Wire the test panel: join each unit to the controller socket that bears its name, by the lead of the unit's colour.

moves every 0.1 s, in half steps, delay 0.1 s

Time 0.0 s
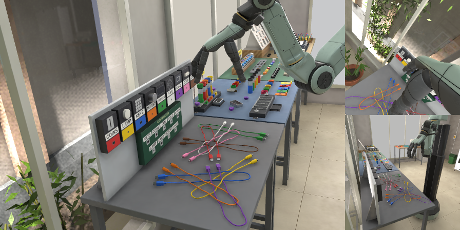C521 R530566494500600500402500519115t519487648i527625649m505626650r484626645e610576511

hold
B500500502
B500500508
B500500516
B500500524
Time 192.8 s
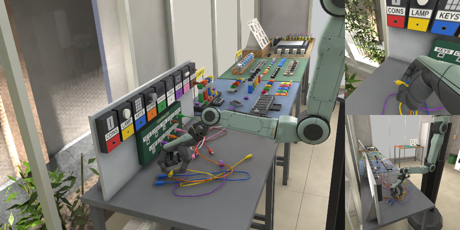C521 R485658510479588457411500545000t522542628i525567630m508554576r487552567e606613495

R500492554503558500500
R504492551504556499500
R506492552503556497500
R509494552502556499500
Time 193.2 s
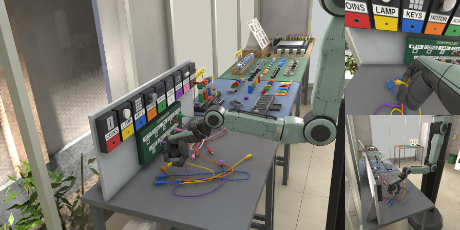C521 R485656523463588471438500579000t523542628i525567630m508554576r487552567e610614493

R509496552503558497500
R503496554503562497500
R496494558503564497500
R488498561502568496500
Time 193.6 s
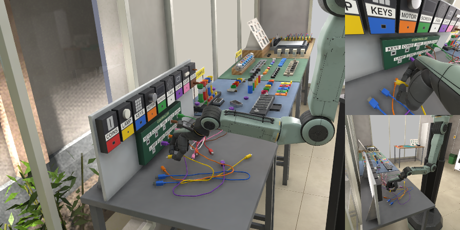C521 R486655537455589493485500599000t523542628i525567630m508554576r487552567e604613493

R481502565500572497500
R479512559500568497500
R478522549501562494500
R476524537501548494500
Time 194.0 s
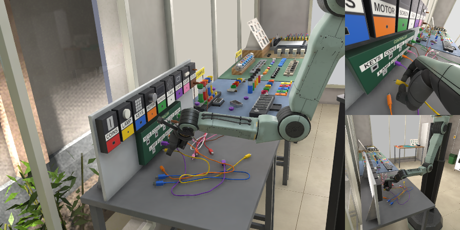C521 R483657550457589513530501595000t523542628i525567630m508554576r487552567e589610496

R472520529500532497500
R477514519502518499500
R483506511
R490502503t503517492i504483488
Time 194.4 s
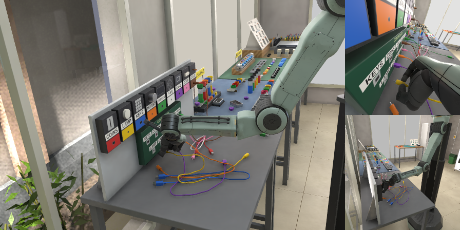C521 R478661556462590522550500587000t523542628i525567630m508554576r487552567e572603499

Rt502512494i503486491m500501499
Rt502508497i502490494m500501498r499501499
R500500500t502507497i502491494m500500499
hold
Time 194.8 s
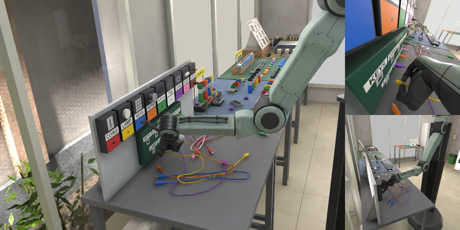C521 R477661556462590522549500587001t523541628i525567630m508555574r486553566e570603499

Rm500499501r500499501
hold
R497500503499498498500
R494500505499496498500
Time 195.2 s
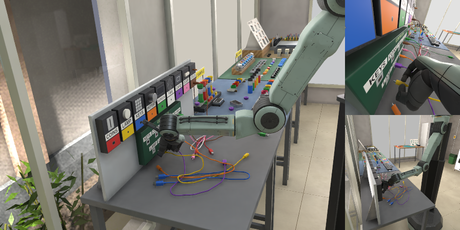C521 R477661556462590522549500587000t523541628i525567630m508554575r486552567e570603499

R489502506499496498500
R485502507499494498500
R485500507
R489500506
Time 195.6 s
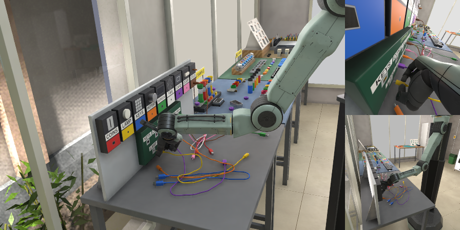C521 R473662558463591519546500589000t523541628i525567630m508554575r486552567e568601501

R491500505
R491498505
hold
R494500502t502509497i501490494
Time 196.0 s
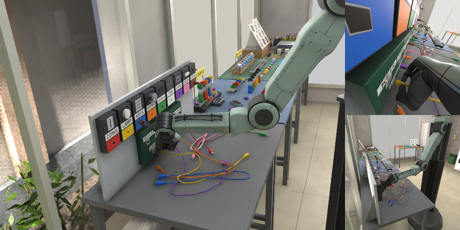C521 R472662559463591519546500589000t523541628i525567630m508554575r486552567e566600501

Rt503511496i502488493m500500501
Rt503513495i503487492
Rt503516493i503485490
Rt504518492i504483489
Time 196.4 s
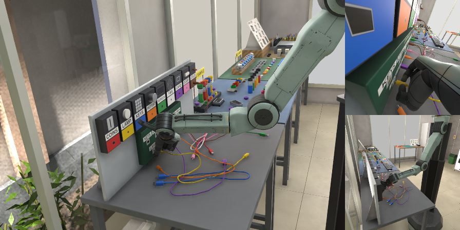C521 R472662559463591519546500589000t522541628i525567630m508554576r486552567e566600501

Rt504519490i504481487
hold
hold
R497500503t504522489i505479485
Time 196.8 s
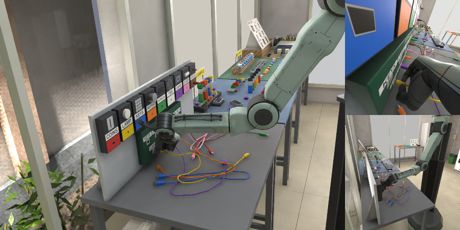C521 R472662559463591519546500589000t522541628i525567630m508554576r486552567e566600501

R494498502501502502500t504522488
R490498503500504503500
R485500504500504503500t505522488
R481498505503504503500
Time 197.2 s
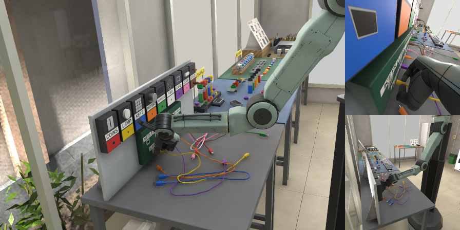C521 R471662559462590520547500588000t522542628i525567630m508554576r486552567e565599501

R478498505
R481498505501502502500
R478498505t504522487
hold
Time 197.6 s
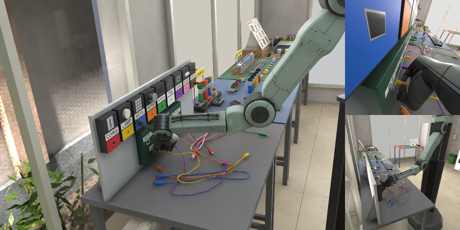C521 R470662559462590522549499587000t521542627i525567630m508554576r486552567e562598502

hold
R481498505498500501500
R483498504t504518491i504481488m500500499
R487498503t504514493i503484491
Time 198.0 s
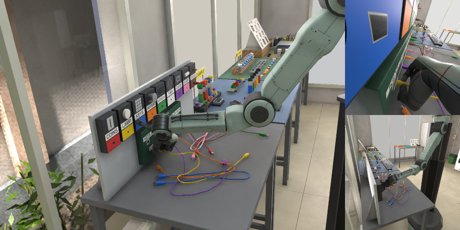C521 R470662559461590522550500587000t520542627i525568630m508554576r486552567e562598502

R494500502t504510495i503487493
R498500501t503508496i501489494
R503500500t503507497i500491495
R504500499t502506498i500492496
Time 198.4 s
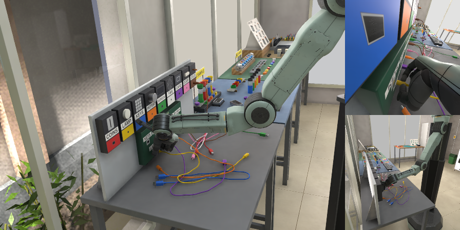C521 R470662560461589522549500587000t520542627i525567631m508554575r486552567e564599501

R504500499t502504498i501494497
R504500499t501502499i500497498
hold
Rt502504498i501496498m500500501
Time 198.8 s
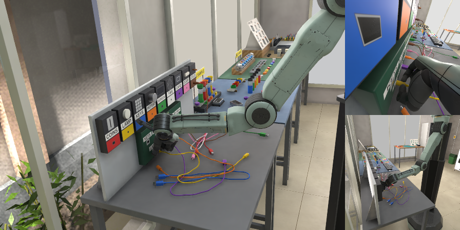C521 R470662560461589522549500587001t521540628i525567630m508554575r486552567e564599501

Rt501503499i501497499
Rt500501500i500499500m500501500
Rt499500500i499500500m500500499
Rt499499500i499501500
Ri500501500
Rt500499500i500502500
Rt500497500i500503500
Rt500493501i499509499m500499504r500499504
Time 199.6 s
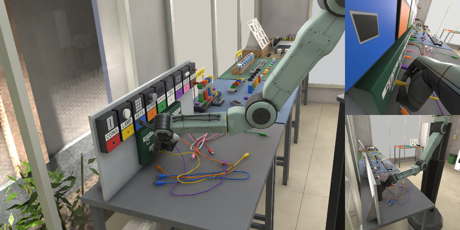C521 R471662559461590522549500587005t521538628i524570631m508554575r486552567e564599501

Rt501495500i499507500m500498508r501497507
Rt501499500m500499510r501497508
Rt501502500m500499508r500499507
Rt500502500m499500506r500500505
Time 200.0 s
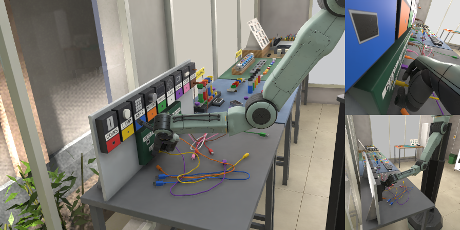C521 R471662559461590522549500587011t522534629i524577630m508552584r487548575e564599501

Rr500500503
R503496497m500501502r500500502
R509492495
R519484492
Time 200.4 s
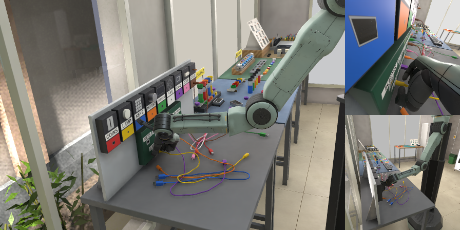C521 R471661559461589522549500587010t522535629i523577631m508552589r487549579e565599501

R531476487m500500501
R543466486500502500500
R552458488500504497500
R565456493499506496500
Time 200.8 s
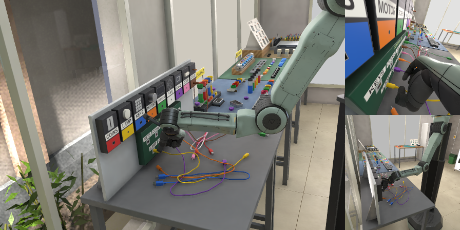C521 R480653556462590522551500586010t522535628i523577631m508552590r486549580e575605499

R577460496496510495500
R588474500496512495500
R595488502498512494500
R598504502498512494500
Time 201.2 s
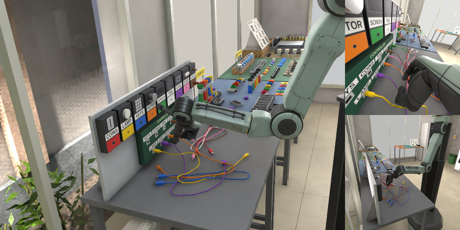C521 R499647556466591523557501582010t522535628i523577631m508552590r486549580e588610497

R595518502496512493500
R582538502496512493500
R567554502496512495500
R548564502496510495500
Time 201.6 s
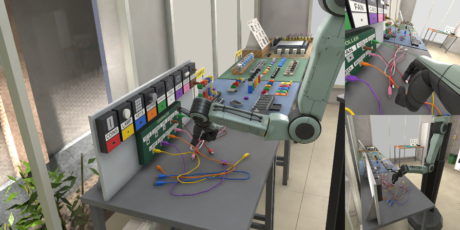C521 R516653556471593523563500578010t522535628i523577631m508552590r486549580e598612495

R528562500499508496500
R513546500
R506526501499502498500
R503510500
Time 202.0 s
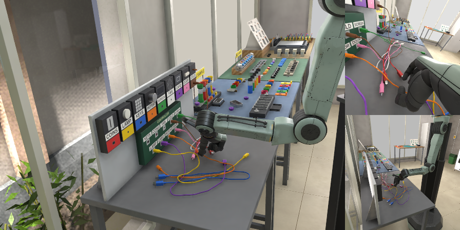C521 R522665556474594523567500575010t522535628i523577631m508552590r486549580e602613495

R500502500
hold
hold
R492502506500504500500t500503500i500498500
R483504514500508500500t500502499i500498499m500500499r500500499
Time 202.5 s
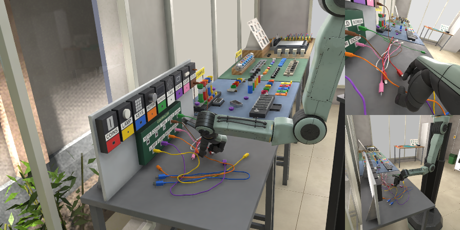C521 R522665557475594523567500574010t522535629i523577631m508552590r486549580e601613495

R477510519500510500500t500501500i500499500m499500500r500499500
R474518519500512500500t500499500i500499500r500499500
R482526512t500501499i500497499m500500499r500500499
R494526505500502500500t500501500i500499500m501500500r500501500
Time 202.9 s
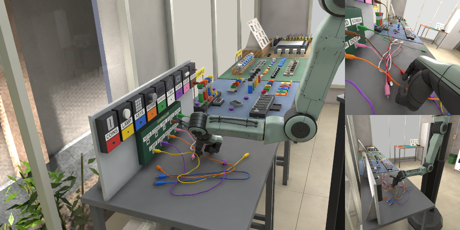C521 R518668560476594525572500569008t522537628i524575630m507552589r486548580e594611497

R500520500t500501500i500498500
R502510499t500500501i500501501m500500501r500500501
R500504500
Ri500501500
